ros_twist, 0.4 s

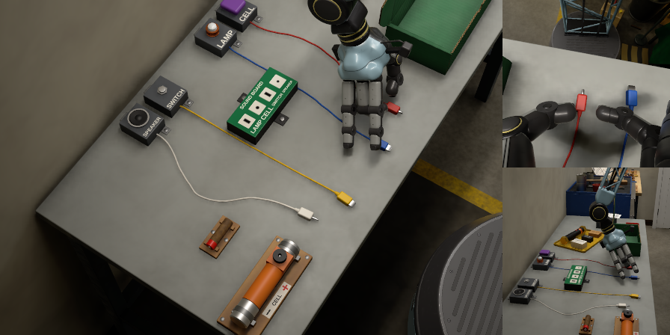R 498 -58 33, -50 8 -86, 6 100 6, 26, tips 0 -26 158, 30 123 159, 0 23 160, -30 124 158. Camera 338 886 1456, 22 -43 -88, -91 -41 -3

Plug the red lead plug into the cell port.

twist: {linear: {x: -0.011, y: -0.003, z: -0.016}, angular: {x: 0.00, y: 0.00, z: -0.13}}
gripper: {position: 0.026}
thumb: {thumb_x: 0.000, thumb_y: 0.000, thumb_z: 0.000}
index: {index_x: 0.000, index_y: 0.002, index_z: -0.002}
middle: {middle_x: 0.000, middle_y: 0.000, middle_z: 0.000}
ring: {ring_x: 0.000, ring_y: -0.003, ring_z: 0.002}
